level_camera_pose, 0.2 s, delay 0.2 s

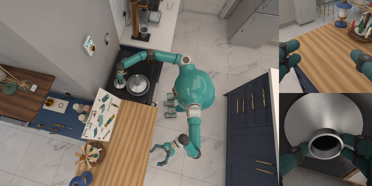R -243 1199 547, -20 97 -14, 39 -6 -92, 44, tips 0 -31 145, 12 30 147, -12 30 146. L 85 976 -140, -80 32 -51, -54 1 84, 74, tips 0 46 146, 12 -45 146, -12 -45 147. Base. Camera 2135, -3 95 33, 100 3 0
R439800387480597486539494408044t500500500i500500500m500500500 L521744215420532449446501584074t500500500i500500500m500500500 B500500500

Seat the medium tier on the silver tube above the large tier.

R442778388480597486539494408029t500510498i500493499m500493499 Li500499500
